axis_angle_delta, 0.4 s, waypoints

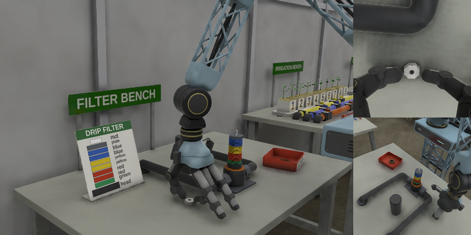R 434 436 15, 0 0 -100, -100 -8 0, 30, tips 0 -28 158, 30 125 157, 0 25 160, -30 124 158. Camera -201 1107 448, 70 -68 -21, -69 -72 1

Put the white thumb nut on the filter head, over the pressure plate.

position: 0.0 0.0 -0.1; rotation: 0.70 -0.70 0.12 0.4; gripper: 2.5; thumb: 0.0 0.4 0.0; index: 0.0 0.0 0.0; middle: 0.0 -0.3 0.0; ring: 0.0 0.1 -0.1
